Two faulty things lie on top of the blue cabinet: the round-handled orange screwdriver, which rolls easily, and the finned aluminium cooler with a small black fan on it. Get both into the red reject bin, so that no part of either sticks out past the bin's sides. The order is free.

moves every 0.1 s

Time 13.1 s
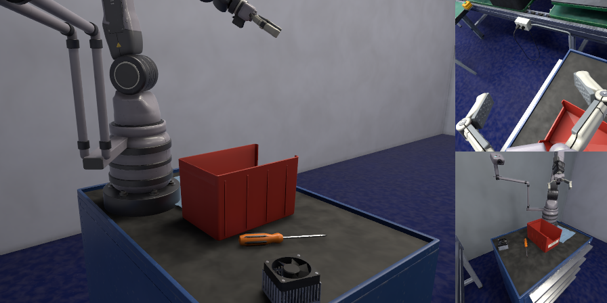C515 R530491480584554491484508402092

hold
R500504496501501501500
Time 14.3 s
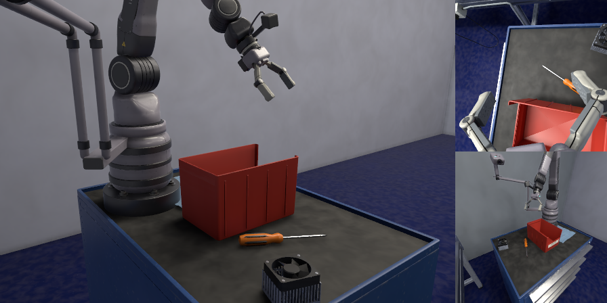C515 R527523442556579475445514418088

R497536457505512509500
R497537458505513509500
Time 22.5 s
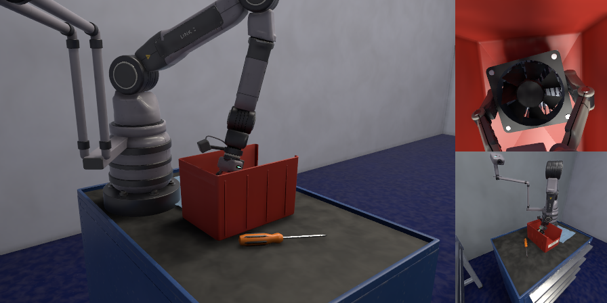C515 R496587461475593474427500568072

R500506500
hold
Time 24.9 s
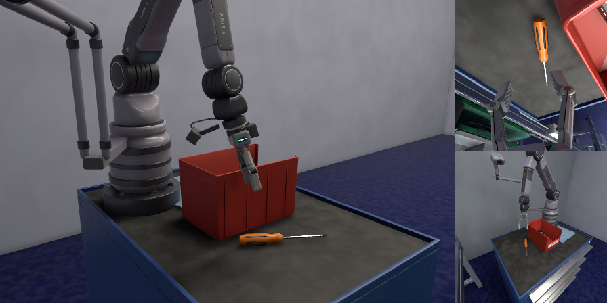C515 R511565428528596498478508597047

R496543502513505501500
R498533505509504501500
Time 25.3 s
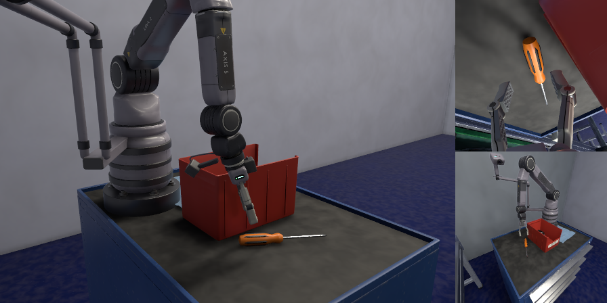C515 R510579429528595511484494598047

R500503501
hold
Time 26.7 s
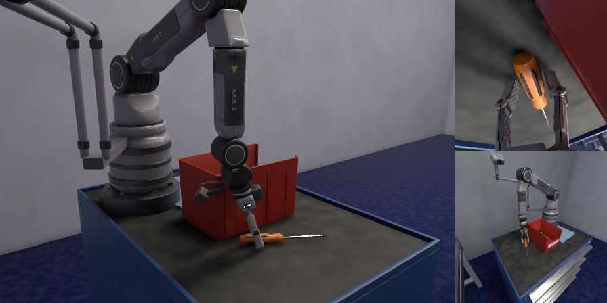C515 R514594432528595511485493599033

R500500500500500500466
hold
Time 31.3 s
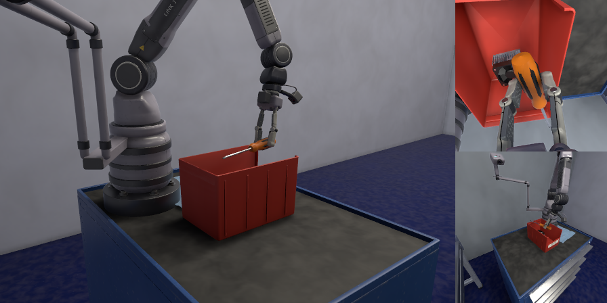C515 R522551471486595472577493436025

R501501503501504500500
hold
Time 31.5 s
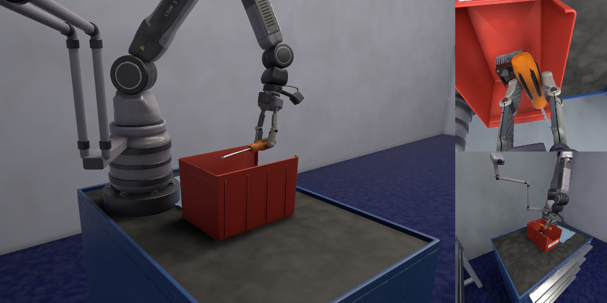C515 R522552471485595473575493434025

R500500499500500500500
hold
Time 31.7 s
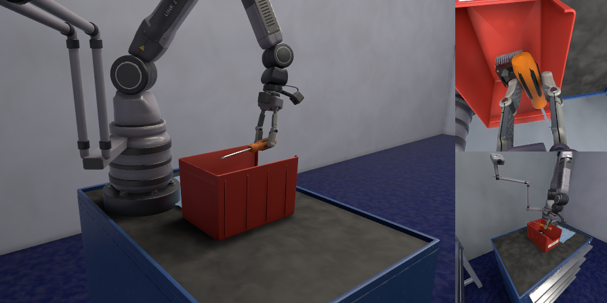C515 R522552471485595473575493434025

R500501500
R501506501
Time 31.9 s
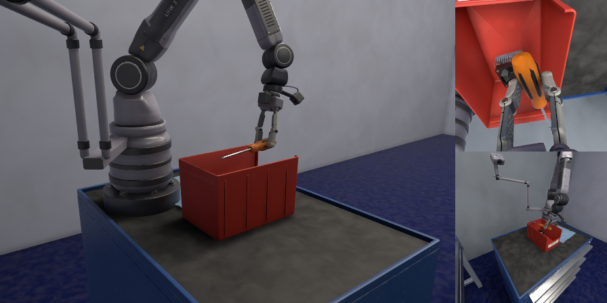C515 R522552471485595473575493434025

R501513501
R501522500500501500500
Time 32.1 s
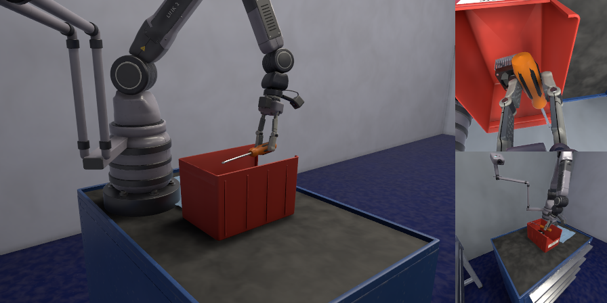C515 R523555471485595473575493434025

R501530500
R501536500
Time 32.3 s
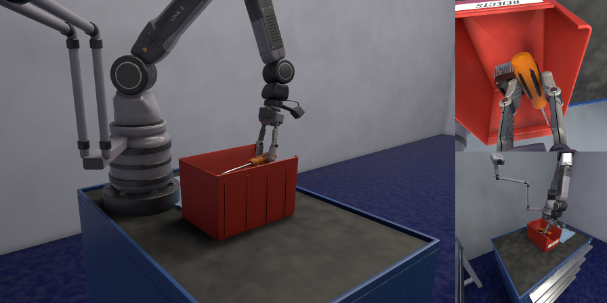C515 R523563471485595473575494434025

R500540500
R499541500
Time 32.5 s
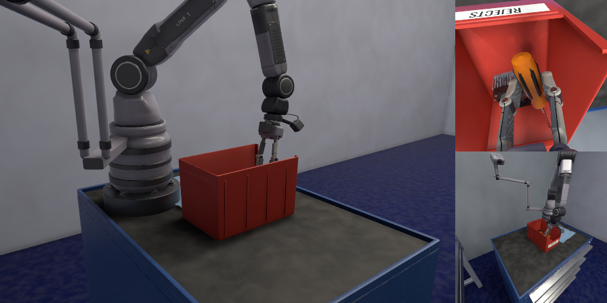C515 R523571471484595474575494434025

R499541500
R500538500
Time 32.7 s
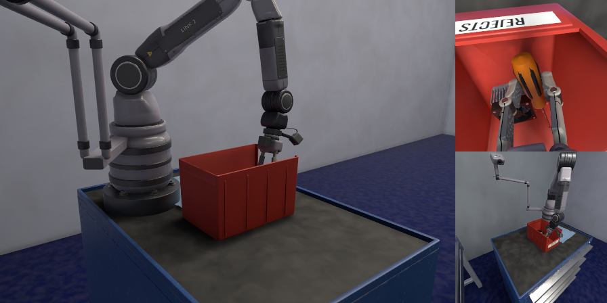C515 R523580472484595474575494434025

R500533500
R500526500
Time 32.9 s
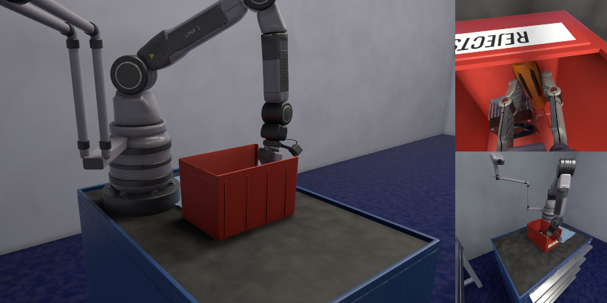C515 R523587472484595474575494434025

R500519500
R500513499
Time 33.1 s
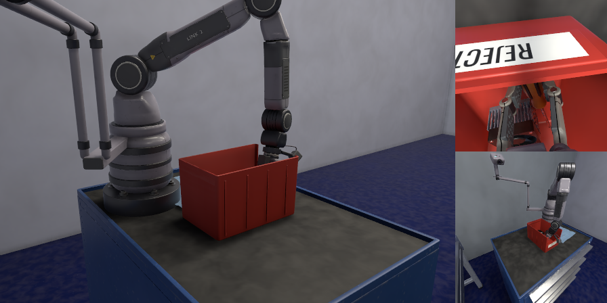C515 R523590472485595474575494434025

R500510500500500499516
R500506500
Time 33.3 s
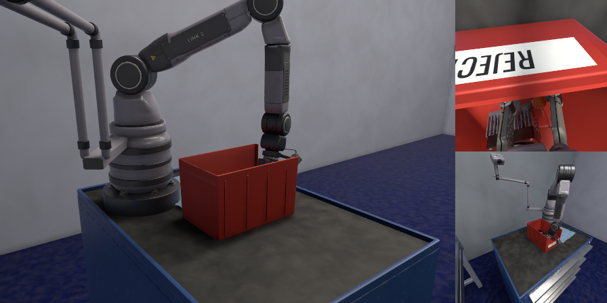C515 R523592472485595474574493434026

hold
hold
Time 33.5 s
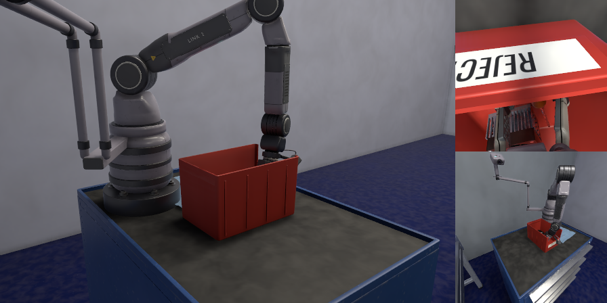C515 R523593471485595474575493434040

hold
hold
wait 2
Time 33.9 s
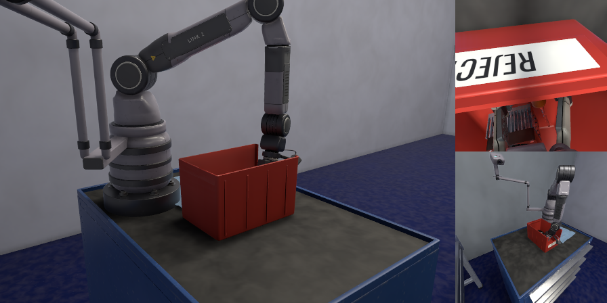C515 R523592471485595474574493434041

R500491500
R500482500
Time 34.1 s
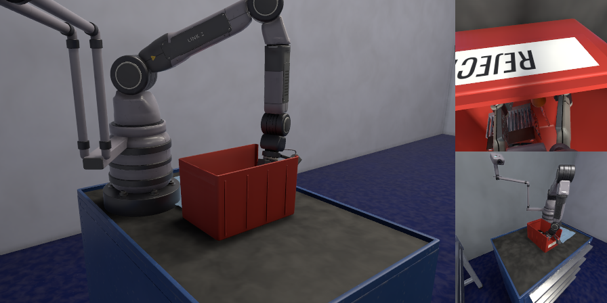C515 R523591471485595474574493434041

R500470501
R500460501
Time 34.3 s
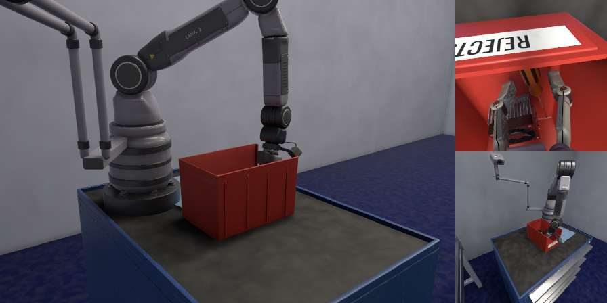C515 R523585472486595474574493434041

R500451501
R500446501500500500508
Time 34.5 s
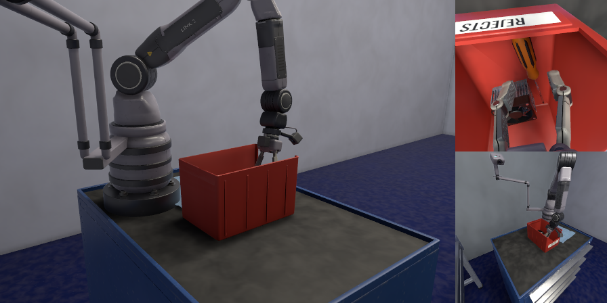C515 R523575472486595474574493434041

R500445500
R500446499500500500540
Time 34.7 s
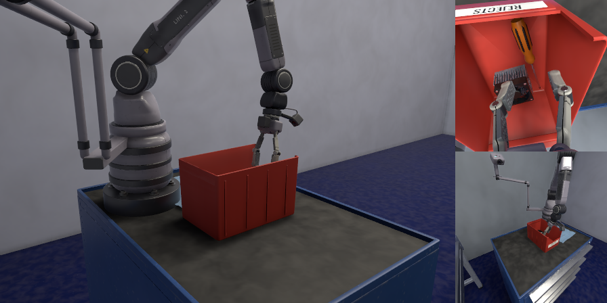C515 R523563472486595473574493434045

R501449499500500500538
R501456500500500501539
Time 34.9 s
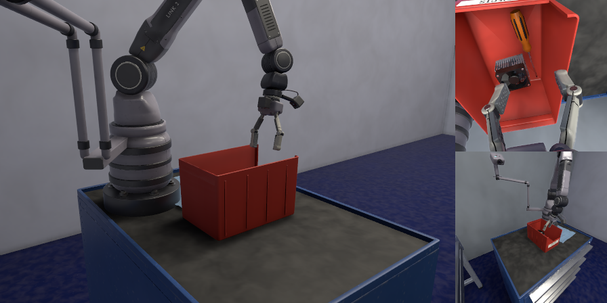C515 R523552471486595473574492434061

R501467500
R501479500
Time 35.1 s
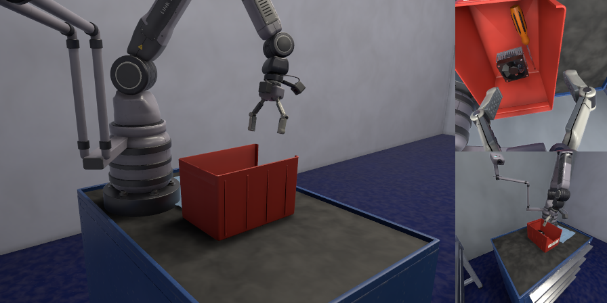C515 R523544471485595473574493434078

R501490499
hold
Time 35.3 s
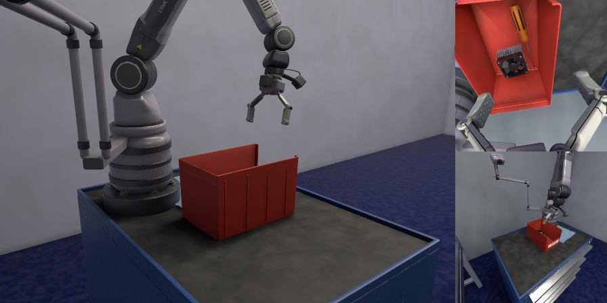C515 R523542471485595473574493434092

R500500500
hold
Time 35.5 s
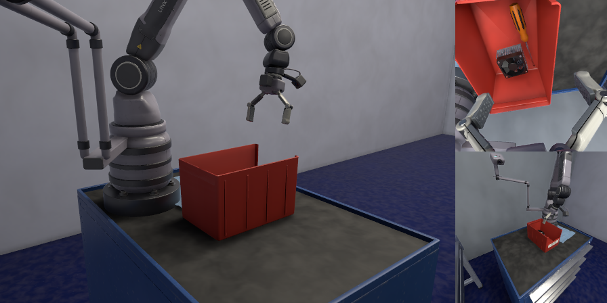C515 R523542471485595473574493434092

hold
hold
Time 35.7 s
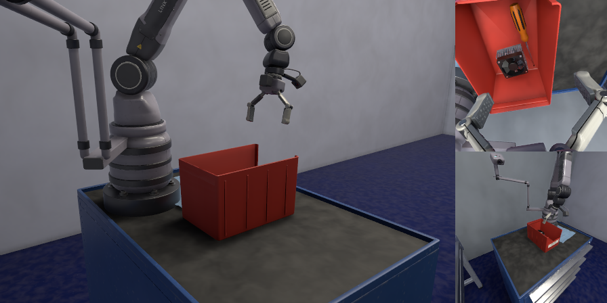C515 R523542471485595473574493434092

hold
hold
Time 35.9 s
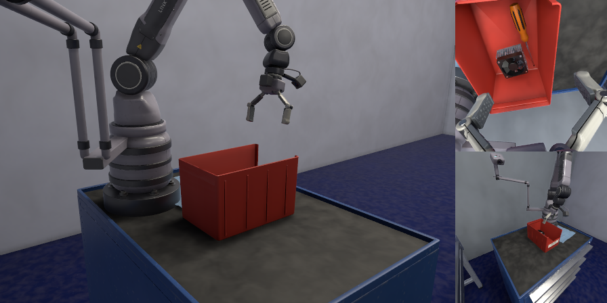C515 R523542471485595473574493434092

hold
hold
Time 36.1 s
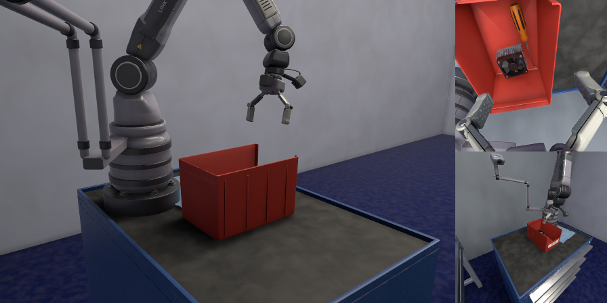C515 R523542471485595473574493434092

done
